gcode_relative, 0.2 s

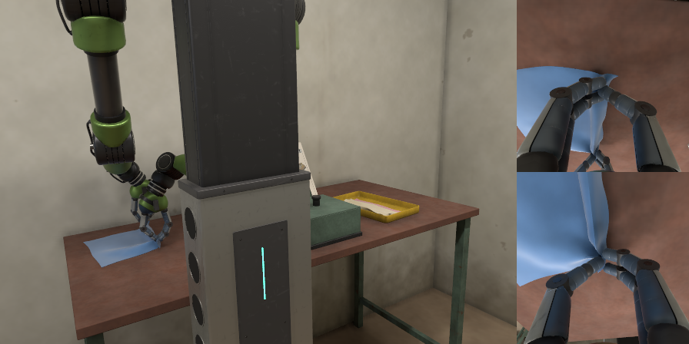R 387 76 37, 0 -2 -100, -2 -100 2, 0, tips 0 -7 143, 12 8 145, -12 7 144. L 583 71 40, 2 1 -100, -2 -100 -1, 0, tips 0 2 141, 12 -4 144, -12 -3 144. Base. Camera -797 339 474, 86 -47 -20, -49 -87 -4

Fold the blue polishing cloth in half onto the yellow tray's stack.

T1 G91 G1 X0.4 Y-0.1 Z0.8
T2 G91 G1 X-0.3 Y-0.5 Z0.9 A0.0 B0.0 C0.0 S0.3
